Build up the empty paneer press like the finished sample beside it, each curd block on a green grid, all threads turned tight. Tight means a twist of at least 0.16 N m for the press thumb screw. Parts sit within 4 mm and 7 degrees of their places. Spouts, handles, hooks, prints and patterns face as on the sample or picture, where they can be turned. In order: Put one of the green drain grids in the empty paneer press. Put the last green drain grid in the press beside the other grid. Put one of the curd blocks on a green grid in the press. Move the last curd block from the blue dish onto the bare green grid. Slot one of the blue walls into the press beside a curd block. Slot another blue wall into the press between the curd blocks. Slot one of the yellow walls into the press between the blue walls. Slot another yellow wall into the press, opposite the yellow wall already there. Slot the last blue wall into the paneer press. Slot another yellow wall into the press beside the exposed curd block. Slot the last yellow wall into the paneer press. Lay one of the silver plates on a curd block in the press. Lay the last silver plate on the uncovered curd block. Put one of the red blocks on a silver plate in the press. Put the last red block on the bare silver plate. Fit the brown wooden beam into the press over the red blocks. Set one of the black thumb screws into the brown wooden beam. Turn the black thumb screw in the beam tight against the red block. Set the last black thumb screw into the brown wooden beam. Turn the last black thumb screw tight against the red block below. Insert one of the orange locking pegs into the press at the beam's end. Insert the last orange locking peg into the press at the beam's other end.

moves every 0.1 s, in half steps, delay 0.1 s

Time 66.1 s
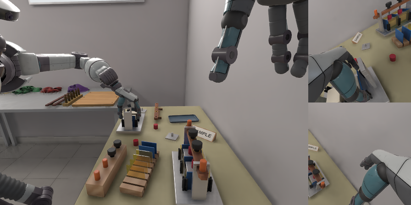C519 R539508314501600500593499536119t521486652i530630654m506630655e415476253 L464593469499599488400500504052t521491653i521393655m508445590e363522563

L500444500t500501500m500500503
L501422498e497456501
L503402490500502500500i500499500e504444497
L508394477503502499500e518442492
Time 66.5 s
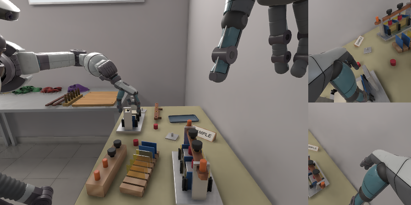C519 R539507314501600500593499536119t521486652i530630654m506630655e415476253 L465578468500599488400500505053t521492653i521392655m508445593e362514563

L517410450504504500500e548448479
L528432424504508500500
L537468401506510501500
L539502393507510499500e613488437
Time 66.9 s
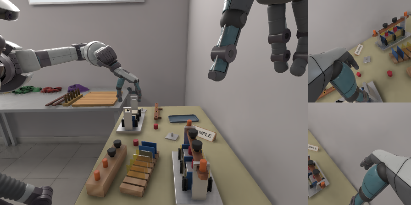C519 R539508314501600500593499536119t521486652i530630654m506630655e415476253 L469564455499600492400500509053t521492653i521392655m508445593e376506557

L539522389507510499500e614496431
L539528393507510499500e608500425
L537530392505510498500e600502423
L539528393506510497500e596504418
